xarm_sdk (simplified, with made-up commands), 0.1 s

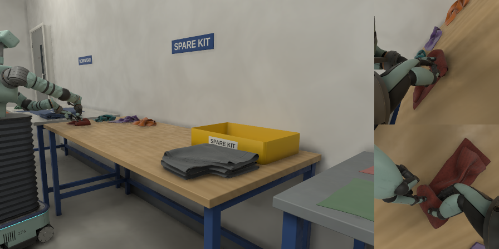R 521 -147 34, -14 -88 -46, 7 45 -89, 10, tips 14 29 104, 18 52 105, 4 52 105. L 441 -122 29, 18 -3 -98, -97 16 -19, 0, tips 28 -65 79, 25 -93 102, 5 -33 53. Base. Camera -671 -2087 349, 79 59 -16, 60 -80 0
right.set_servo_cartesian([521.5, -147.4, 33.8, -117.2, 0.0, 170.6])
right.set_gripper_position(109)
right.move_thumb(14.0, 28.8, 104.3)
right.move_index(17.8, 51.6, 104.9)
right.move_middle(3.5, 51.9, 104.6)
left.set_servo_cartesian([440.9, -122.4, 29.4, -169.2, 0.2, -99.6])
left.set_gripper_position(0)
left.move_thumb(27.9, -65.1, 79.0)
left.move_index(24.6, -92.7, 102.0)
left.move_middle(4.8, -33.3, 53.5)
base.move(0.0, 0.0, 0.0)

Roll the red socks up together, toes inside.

right.set_servo_cartesian([521.4, -147.8, 33.9, -117.1, 0.0, 170.6])
right.set_gripper_position(0)
right.move_thumb(13.5, 40.6, 100.3)
right.move_index(17.5, 44.0, 102.5)
right.move_middle(4.0, 50.3, 104.3)
left.set_servo_cartesian([441.0, -118.3, 17.8, -169.3, 0.2, -99.5])
left.move_thumb(27.9, -65.0, 79.0)
left.move_index(24.3, -92.1, 102.4)
left.move_middle(4.9, -33.3, 53.4)
base.move(0.0, 0.1, 0.0)
